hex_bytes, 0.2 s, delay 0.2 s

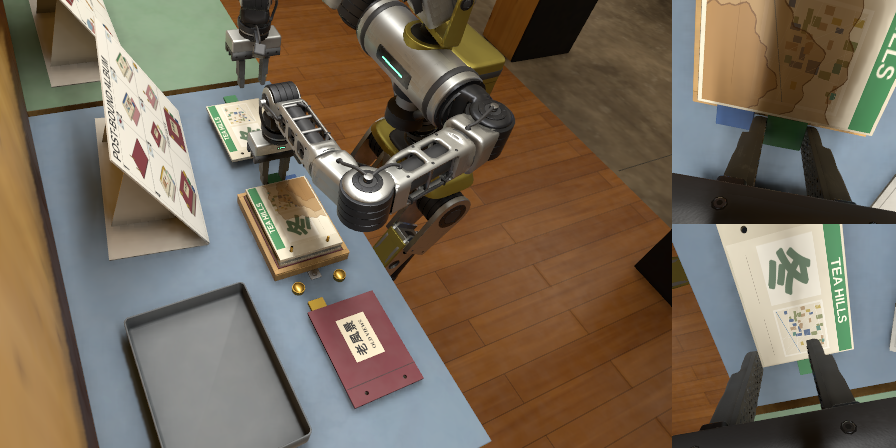R -72 765 1047, 0 100 0, -90 0 -44, 40. L 0 849 829, 0 100 0, -90 0 -44, 31. Base. Camera 906, 12 76 64, 99 -16 0

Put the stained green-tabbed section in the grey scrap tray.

800800800800800800A3E80080376B800800800FF5800800800
